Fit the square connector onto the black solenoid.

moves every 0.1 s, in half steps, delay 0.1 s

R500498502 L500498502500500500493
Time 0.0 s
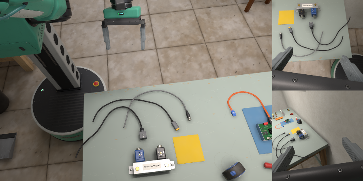C562 R363622284589529465464497407110e284691326 L484632362501585447401508511110e426548330

L501510490502498500500
L502528472504496502491
L506546452506494503500
L509562437506492504493
L510570427504490504500
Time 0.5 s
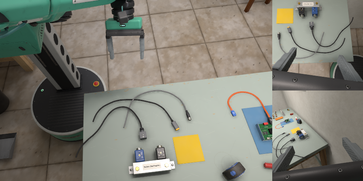C562 R363622284589529465464497407110e284691326 L485641353501587450400505508087e423557323

L513574423504490502494
R498498504 L513574421502490502500
L511574421502490502495
L513572421502490502500
L513572419500490502496e480552478
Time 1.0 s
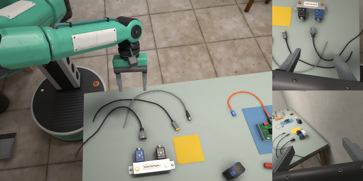C562 R363622284589529465464497407110e284691326 L489661331502588453400502499076e417575313

L513570423500492502500
L510564431500492502500
L509554439
L508544449500494500500
L505530466
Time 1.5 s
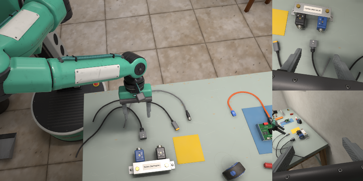C562 R363622284589529465464497407110e284691326 L492678313503588453400500493072e414586308

L501510486498498500497
L500500500498500500497
hold
hold
hold
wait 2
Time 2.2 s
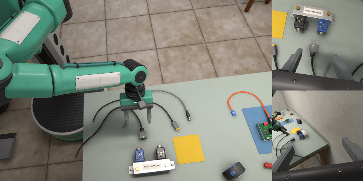C562 R363622284589529465464497407110e284691326 L492680311503588453400500492069e414587308

L500496502
L500496504
hold
hold
L500502500500500500497
L503518494500496500500
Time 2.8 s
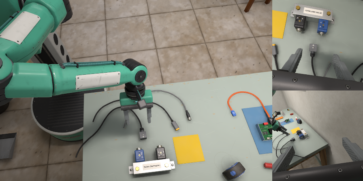C562 R363622284589529465464497407110e284691326 L492680311503588453400500492068e414587308

L507540489500492498492
L512560483500490498500
L512572479500488500496
L510574481500490500500
L507568487500492500500
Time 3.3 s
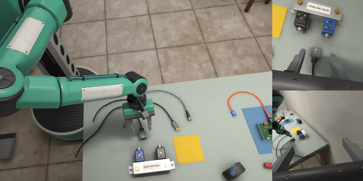C562 R363622284589529465464497407110e284691326 L495696306508588454401500483056e417598305

L504558494
L502546500
L500534502500498498500
L500524502
L498512502
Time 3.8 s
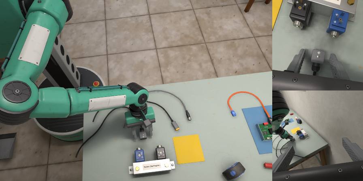C562 R363622284589529465464497407110e284691326 L496708305509588454402500481056e418607304

hold
hold
L500498502
L500498502500502500460
L500498502500500500460
L500498500500500500460
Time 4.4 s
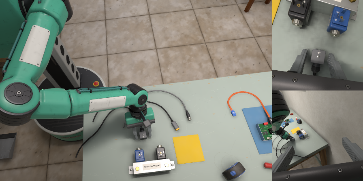C562 R363622284589529465464497407110e284691326 L496708305509588454402500481028e419608304

L500498500500500500472
L500494502
L500474502
L498448500
L502424498
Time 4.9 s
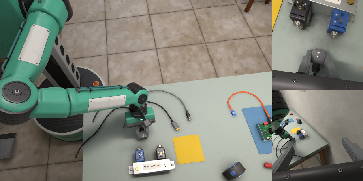C562 R363622284589529465464497407110e284691326 L496703305509588454402500481027e417604305

L508412495
L528424480500504500500
L547446466500508500500
L556472461500508502500
L553488464498506502500
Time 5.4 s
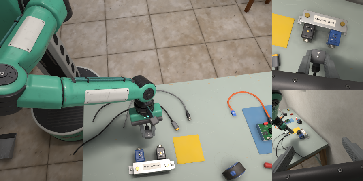C562 R363622284589529465464497407110e284691326 L504687299507588454401500485027e421593306

L540502473498504500500
L526506482498504498500
L511504491
hold
L500498502500500500500
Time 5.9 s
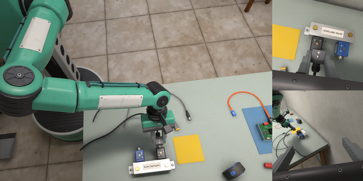C562 R363622284589529465464497407110e284691326 L511688294506588453401500488027e427595306

hold
L500498500
L501502488502502500500e504500500
L504506474504502500500
L507508468504502500500
L507508468504504500500
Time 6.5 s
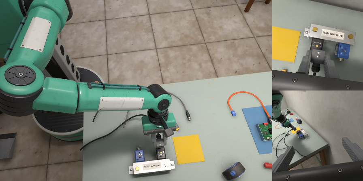C562 R363622284589529465464497407110e284691326 L512689291505589455401500489027e428596306

L504508476
L501510486
L498510496500500500500
L498508500
L500506502
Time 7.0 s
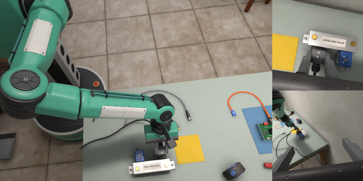C562 R363622284589529465464497407110e284691326 L512692286504590456400500491027e429599306

L500504502
L500504502
L500504502
L500504502
L500506502
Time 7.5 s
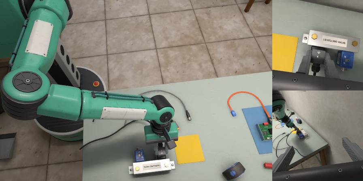C562 R363622284589529465464497407110e284691326 L512694286504590456400500491027e429600305

hold
hold
hold
L500506502
L500510502
L500516502
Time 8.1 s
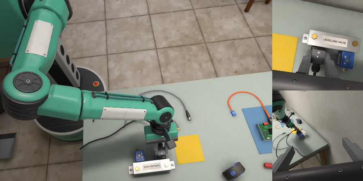C562 R363622284589529465464497407110e284691326 L512695286504590456400500490027e429601305

L500516502
L500518502
L500518502
L500520502
L500522502
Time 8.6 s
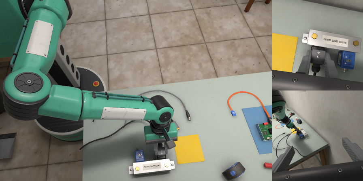C562 R363622284589529465464497407110e284691326 L512695286504589455400500491028e430602305

hold
L500522500
hold
L500522500
hold
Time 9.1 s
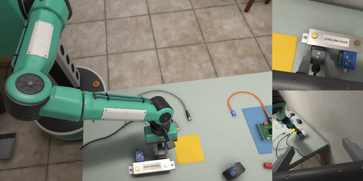C562 R363622284589529465464497407110e284691326 L512697286504589455400500491027e430602305

L500520502
L500522502
hold
L500524500
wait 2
L502502500
L500502500
L500494500
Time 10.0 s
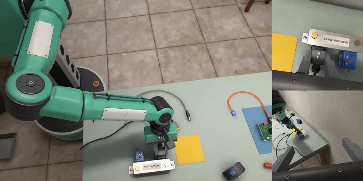C562 R363623284589529465464498407110e284691326 L512697286504590456400500491027e429602305

L500488500
L500486500
hold
hold
L498496504500500500500
hold
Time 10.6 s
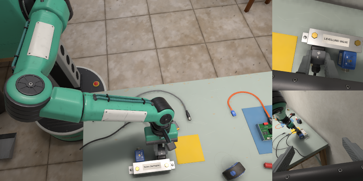C562 R364622284589529465464497407110e284691326 L512697286504590457400499491027e429602305

hold
hold
L498496502
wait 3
L498498502500500500525
hold
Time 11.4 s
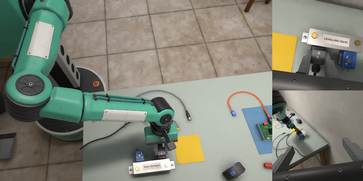C562 R363622284589529465464497407110e284691326 L512697286504590457400499491031e429602305

hold
L500498502
L500492502
L500466504498500500500
L499440506
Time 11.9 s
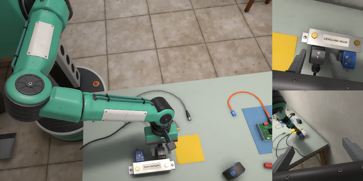C562 R364622284589529465464497407110e284691326 L513694286504590457400499491052e429601305

L499420516
L496414524
L495418532
L497428534e487454511
L497440532e493458511
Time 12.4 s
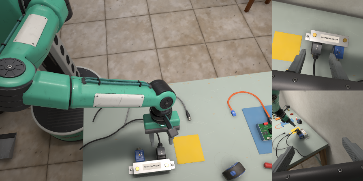C562 R363622284589529465464497407110e284691326 L512674292504590456400500490052e425588308

L496450526
L497472516
hold
hold
hold
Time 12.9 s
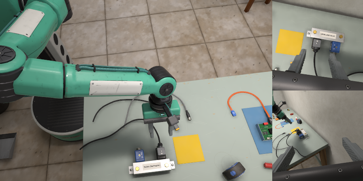C562 R363622284589529465464497407110e284691326 L512668296504590456400499491052e424583309

hold
hold
hold
hold
hold
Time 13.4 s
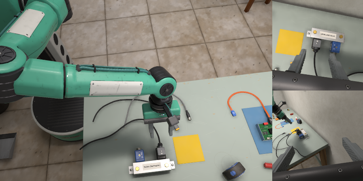C562 R363622284589529465464497407110e284691326 L512668296504590456400499491052e424583309

hold
hold
hold
hold
hold
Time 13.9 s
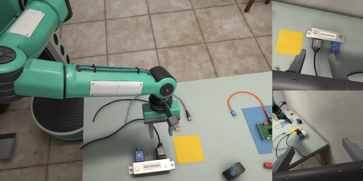C562 R363622284589529465464497407110e284691326 L512668296504590456400499491052e424583309

done
